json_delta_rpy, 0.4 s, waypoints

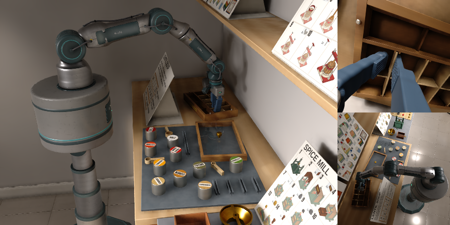R 709 159 30, 1 5 -100, -21 98 5, 14. Base. Camera 327 -1530 847, 7 90 -43, 99 -10 -4

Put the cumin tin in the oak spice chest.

{"arm": {"position": {"x": -0.8, "y": 0.1, "z": 6.0}}, "base": {"forward": 0.0, "left": 0.1, "turn_left": 0.0}}
